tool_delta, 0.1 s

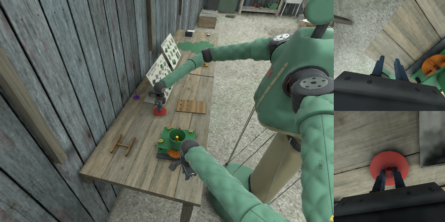R -41 919 1069, 0 100 0, 28 0 96, 22. L 107 822 460, 0 100 0, -27 0 96, 28. Base. Camera 944, 1 66 75, 100 -2 0

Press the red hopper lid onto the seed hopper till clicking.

R498497483500500500478 L500500500
